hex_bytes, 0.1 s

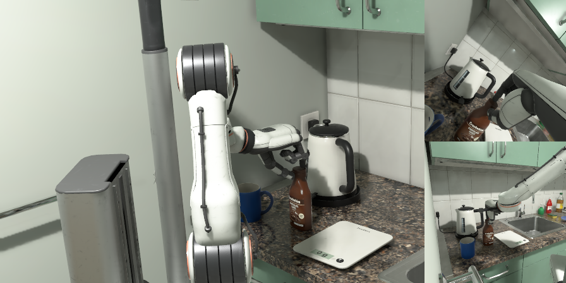R 175 617 1658, 44 86 24, 75 -50 42, 9, tips 22 48 175, 21 95 178, 9 62 99, -14 58 88, -31 57 79. Camera 793, -2 30 95, 100 8 0

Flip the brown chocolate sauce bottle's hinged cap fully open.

7FF7FD7F982580B802FFF8008008008008008008008008008008008008067FD80E
